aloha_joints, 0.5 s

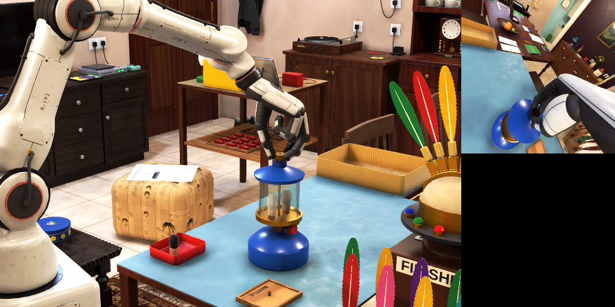R joints -6 18 92 -46 52 44, 725 4 1068, 0 1 -100, 83 -55 -1, 16, tips 20 47 176, 35 85 178, 9 84 177, -14 60 80, -31 59 72. Torso joints 521. Camera -313 -1223 1549, 56 77 -29, 81 -59 0
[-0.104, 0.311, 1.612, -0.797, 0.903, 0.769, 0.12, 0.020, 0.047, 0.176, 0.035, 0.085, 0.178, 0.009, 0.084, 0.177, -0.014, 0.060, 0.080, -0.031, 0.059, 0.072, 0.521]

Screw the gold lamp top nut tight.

[-0.210, 0.589, 1.204, -1.181, 1.725, 1.224, 0.01, 0.024, 0.068, 0.170, 0.032, 0.074, 0.174, 0.009, 0.077, 0.174, -0.014, 0.060, 0.080, -0.030, 0.059, 0.073, 0.521]
